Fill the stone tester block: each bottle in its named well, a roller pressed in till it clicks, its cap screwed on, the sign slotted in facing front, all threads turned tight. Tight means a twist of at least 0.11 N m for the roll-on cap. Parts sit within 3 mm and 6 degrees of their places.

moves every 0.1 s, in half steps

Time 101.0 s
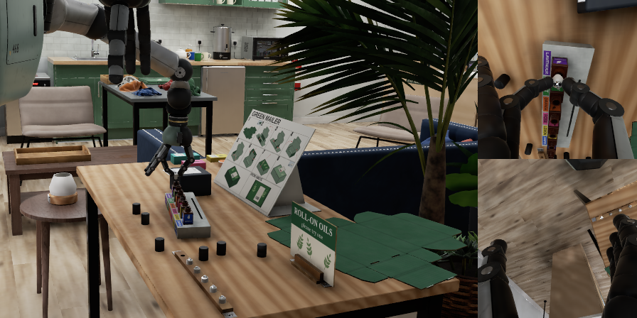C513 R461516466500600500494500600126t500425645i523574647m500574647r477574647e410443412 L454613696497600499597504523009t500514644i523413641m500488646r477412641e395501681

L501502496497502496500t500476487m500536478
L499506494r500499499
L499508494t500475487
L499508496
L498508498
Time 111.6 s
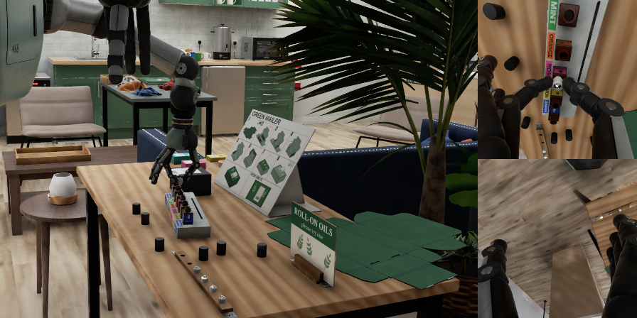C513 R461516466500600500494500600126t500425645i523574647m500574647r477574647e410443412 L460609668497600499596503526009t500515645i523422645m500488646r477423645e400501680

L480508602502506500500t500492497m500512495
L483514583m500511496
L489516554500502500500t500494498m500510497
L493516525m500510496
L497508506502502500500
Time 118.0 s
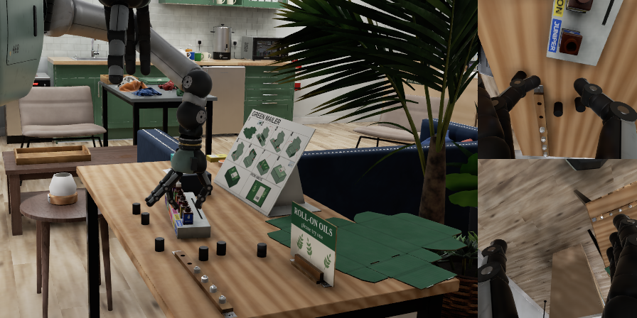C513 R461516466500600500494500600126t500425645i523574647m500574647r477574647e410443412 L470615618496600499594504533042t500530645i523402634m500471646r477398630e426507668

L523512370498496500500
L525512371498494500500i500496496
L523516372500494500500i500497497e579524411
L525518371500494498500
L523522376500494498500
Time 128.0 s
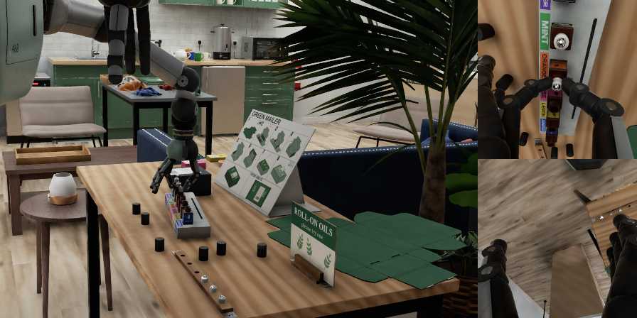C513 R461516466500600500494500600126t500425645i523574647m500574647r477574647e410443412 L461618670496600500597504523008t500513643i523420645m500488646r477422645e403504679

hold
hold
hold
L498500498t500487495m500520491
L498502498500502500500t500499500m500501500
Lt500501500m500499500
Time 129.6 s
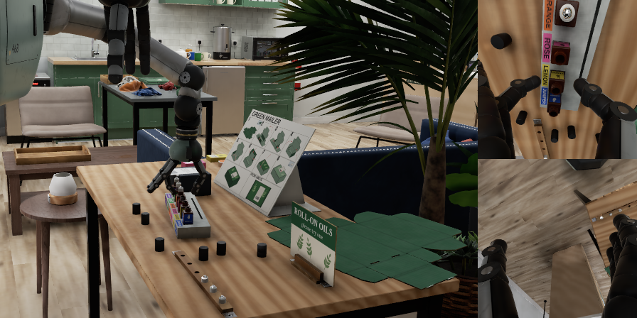C513 R461516466500600500494500600126t500425645i523574647m500574647r477574647e410443412 L465614648496600500596504526041t500530645i523407637m500471646r477403634e409504677

L525512371498494500500i500489491r500493494e576520463
L525512373498494500500r500496496e579520457
L525512375500496500500i500496496e582522448
L525514375500496500500i500498498e581526441
L525514373500494500500e580526433
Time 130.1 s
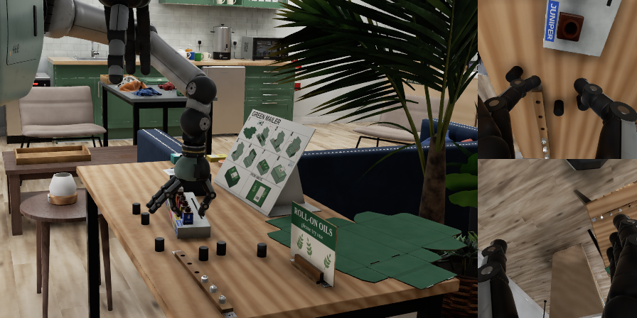C513 R461516466500600500494500600126t500425645i523574647m500574647r477574647e410443412 L473618614496600499595504531041t500530645i523398630m500471646r477398629e430511664

L525514373498494500500
L525516373498494498500
L525516375500494498500
L523516376500496500500
L525514375500496500500
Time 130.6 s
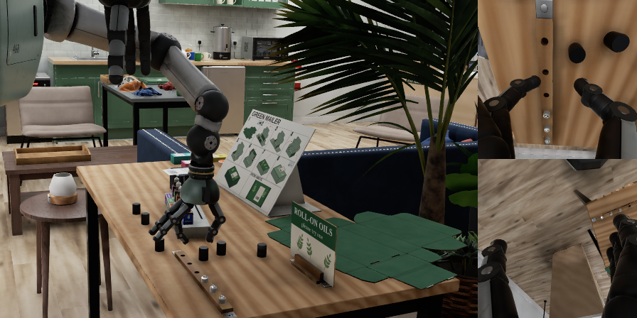C513 R461516466500600500494500600126t500425645i523574647m500574647r477574647e410443412 L481623579496600499593504536041t500530645i523397629m500471646r477397629e449519641

L526516377500494500500
L522514392498494498500
L518510409498496498500e527510414
L510508440
L505504465
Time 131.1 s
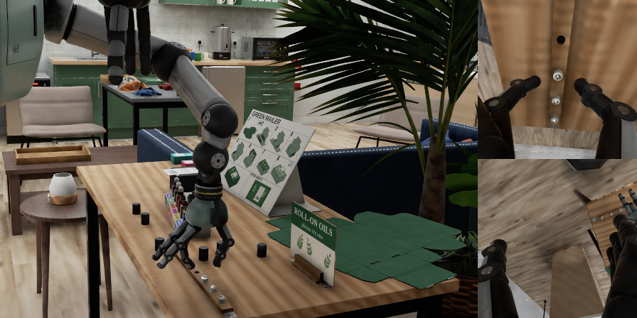C513 R461516465500600500494500600126t500425645i523574647m500574647r477574647e410443412 L486627554496600499592504539041t500530645i523397629m500471646r477397629e458524616

L500502486
L500498498
hold
hold
hold
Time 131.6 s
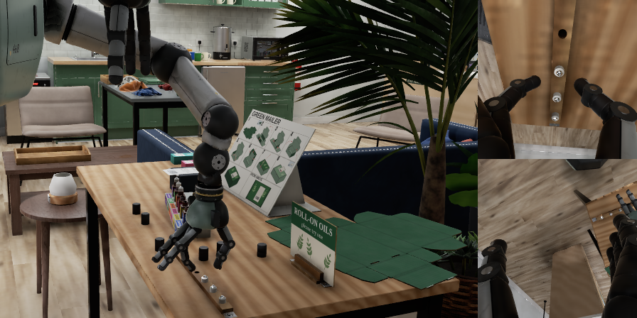C513 R461516466500600500494500600126t500425645i523574647m500574647r477574647e410443412 L486627553497600498592504539041t500530645i523397629m500471646r477397629e459524614

hold
L497498505
hold
hold
L498500502
hold
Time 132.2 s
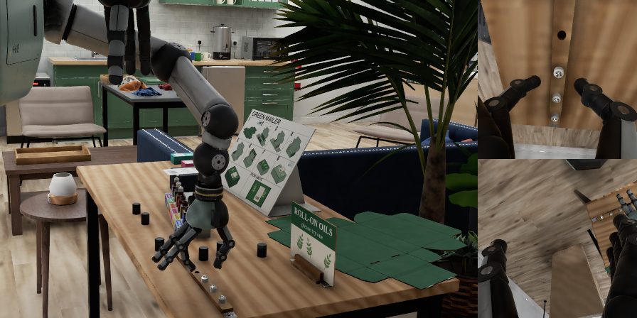C513 R461516466500600500494500600126t500425645i523574647m500574647r477574647e410443412 L486627554497600498592504539041t500530645i523397629m500471646r477397629e459524615

hold
L498508502t500497500m500503500
L498518502502498500500t500496500m500504500
L498522502t500496500
L498520502t500496500m500504500
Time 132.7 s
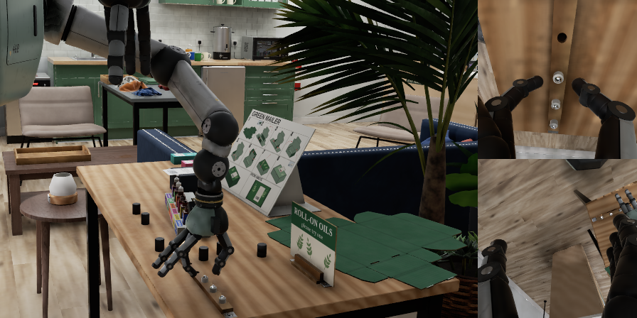C513 R461516466500600500494500600126t500425645i523574647m500574647r477574647e410443412 L486631554496600499591504540035t500527645i523397629m500475646r477397629e458526613

L500516502t500496500m500504500
L498514500t500496500m500504500
L498510500t500496500m500504500
L498506502t500496500m500504500
L498502502t500496500m500504500
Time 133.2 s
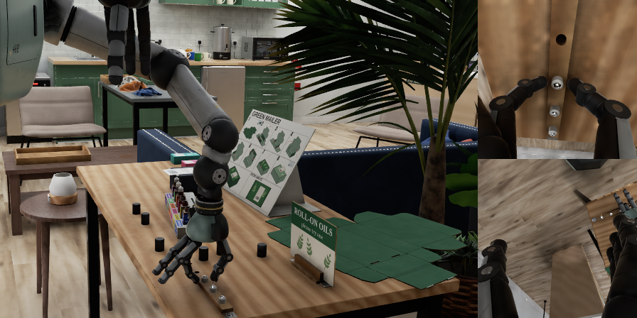C513 R461516466500600500494500600126t500425645i523574647m500574647r477574647e410443412 L487634554496600499592504540025t500522645i523397629m500480646r477397629e458528612

Lt500496500m500504500
Lt500496500m500504500
Lt500496500m500504500
Lt500496500m500504500
Lt500501500m500499500
Lt500496498i500502502m500507497r500502502
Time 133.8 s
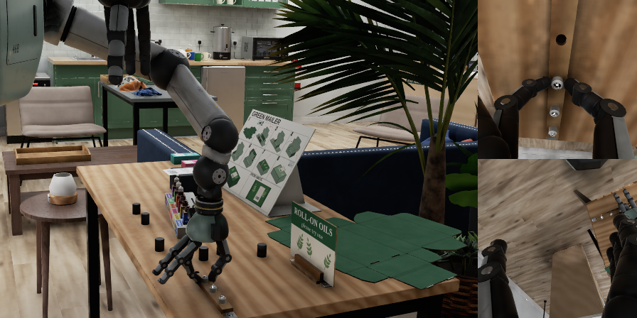C513 R461516466500600500494500600126t500425645i523574647m500574647r477574647e410443412 L487634554497600499592503540015t500517645i523397629m500485646r477397629e458528612

Li500505504r500504503
Lm500507498r500505504
Lt500496499i500504504m500507498r500505504
L498498502t500495499i500506504m500508498r500504503
L498488502t500494499i500506505m500510497r500504503
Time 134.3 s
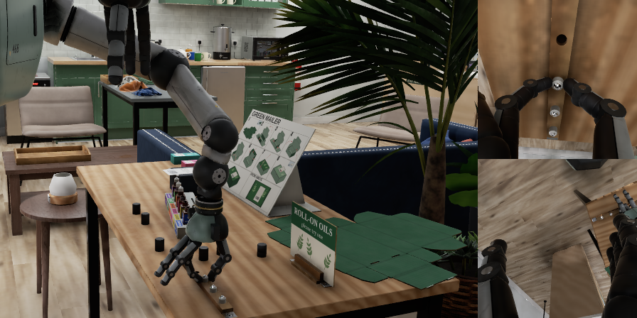C513 R461516466500600500494500600126t500425645i523574647m500574647r477574647e410443412 L486634554497600499592504540011t500516644i523402633m500487645r477403633e458528612

L497474506t500494498i500506504m500511496r500505504
L492458527500502500500t500493498i500507504r500506504
L485450554500504500500t500495498m500508497r500507504
L481452585498504500500t500494498i500507504m500509497r500507504
L476460604498504500500t500493497i500507504m500511495r500506504
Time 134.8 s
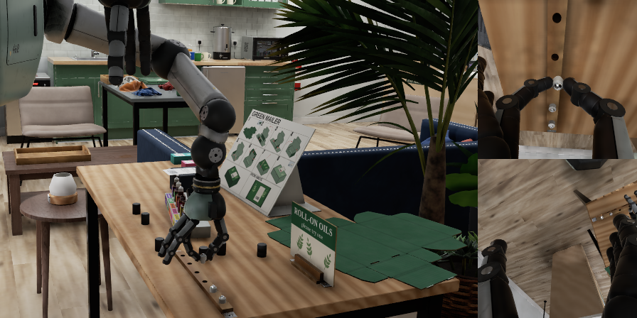C513 R461516466500600500494500600126t500425645i523574647m500574647r477574647e410443412 L484624565497600499592503538010t500515644i523413640m500487646r477412639e456522626

L475464610500506500500t500491497m500514495r500505503
L473468611500506500500t500493497i500506503m500511495r500506503
L475472612500506500500t500494498i500505502m500509497r500507503e453464587
L475476612500506502500t500495498m500508497r500505503
L473478613500506502500r500504502
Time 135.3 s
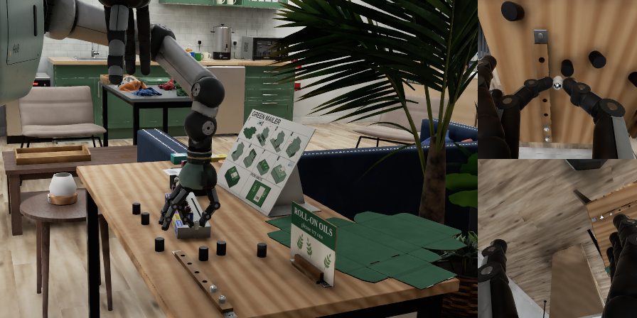C513 R461516466500600500494500600126t500425645i523574647m500574647r477574647e410443412 L478616592497600499594503533010t500515644i523421645m500488646r477420643e443513652

L471480613500506500500
L473482615502506500500
L473482615502506500500
L473484615500506500500
L473488615500506500500
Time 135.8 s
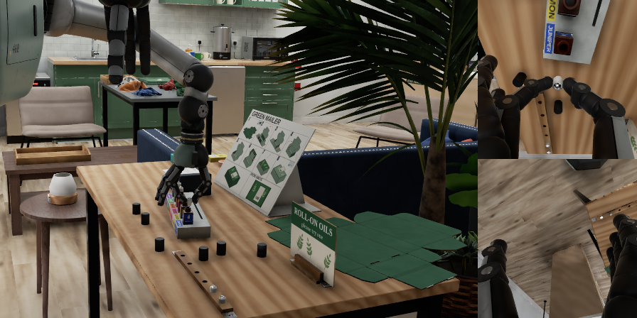C513 R461516466500600500494500600126t500425645i523574647m500574647r477574647e410443412 L470611627497600499596503527010t500515644i523423645m500487646r477423645e422507671

L473492615
L475496610502504500500t500494498m500509496
L475504600502506502500t500495499m500508497e452486521
L479510582e469490512
L487514552500502500500t500495498
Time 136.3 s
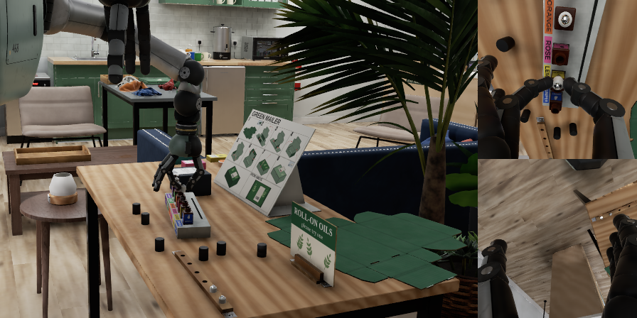C513 R461516466500600500494500600126t500425645i523574647m500574647r477574647e410443412 L464611653496600499597504523010t500516644i523423645m500488646r477423645e407503678

L491514525
L495508509502502500500
hold
hold
L498498498
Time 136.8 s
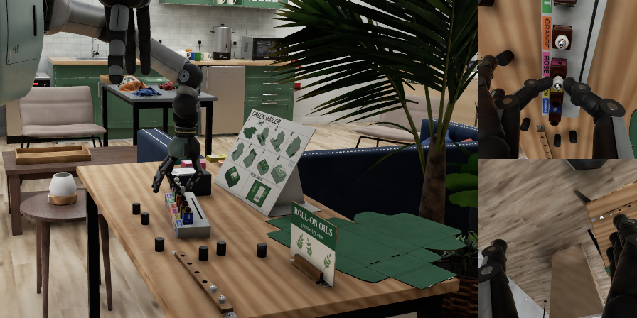C513 R461516466500600500494500600126t500425645i523574647m500574647r477574647e410443412 L463614659496600500597504522010t500516644i523423645m500488646r477423645e405503678

hold
hold
hold
L499498496
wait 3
L498500498t500491497i500499500m500513494r500498500
L498502498t500489496m500516493r500499500
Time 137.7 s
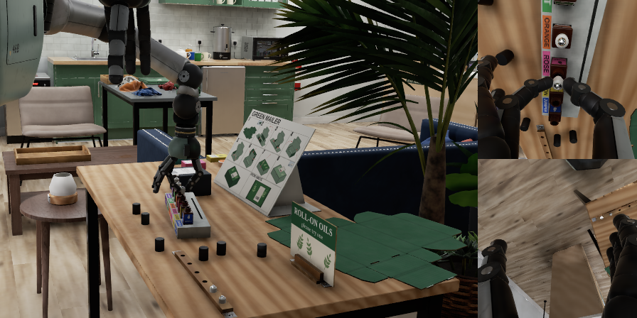C513 R461516466500600500494500600126t500425645i523574647m500574647r477574647e410443412 L463614658496600500597504522010t500515644i523422645m500488646r477422645e406503678

L498504498m500517493
L499506496t500489496
L499506496i500501500r500501500
L497506496
L498504498
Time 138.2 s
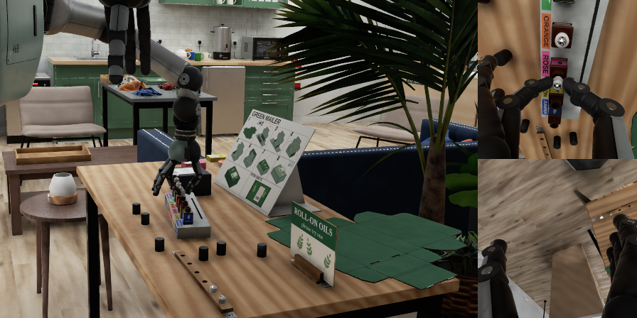C513 R461516466500600500494500600126t500425645i523574647m500574647r477574647e410443412 L463616658496600500597504522009t500515644i523422645m500488646r477423645e406504678

L498504500
L498506500
L498506498
L500504498
L498506498t500488495m500519491
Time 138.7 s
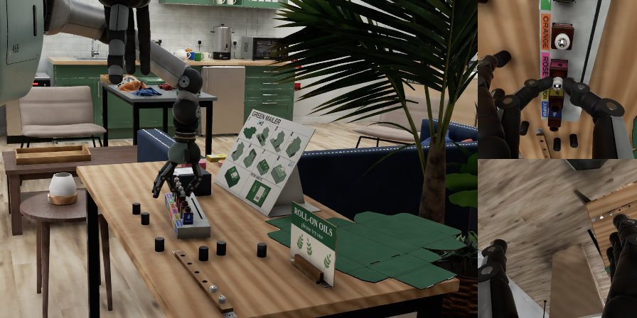C513 R461516466500600500494500600126t500425645i523574647m500574647r477574647e410443412 L463617658496600500597504522009t500515644i523423645m500488646r477423645e407505678

L498510498t500485494m500523489
L498512500t500483492m500526486
L498514500t500481491m500529484
L498516498t500479489m500533480
Lt500477488m500536478
